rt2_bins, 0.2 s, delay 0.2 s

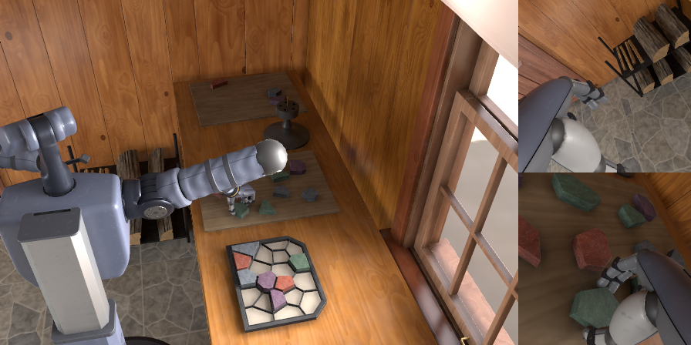R 314 -488 851, 0 0 -100, 68 -73 0, 49, tips 15 12 125, 24 76 125, 7 77 125, -10 40 66, -21 39 60. L 412 84 946, 0 0 -100, -99 -15 0, 85, tips 15 3 125, 24 -97 125, 6 -97 126, -10 -40 66, -21 -39 59. Base. Camera -1027 -313 2143, 75 -14 -64, -18 -98 0

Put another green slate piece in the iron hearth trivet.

0 128 128 133 128 128 128 172 128 130 128 128 126 128 128 126 128 128 128 127 129 128 127 128 128 128 128 128 128 28 128 128 128 128 128 128 128 128 128 128 128 128 128 128 128 128 128 128
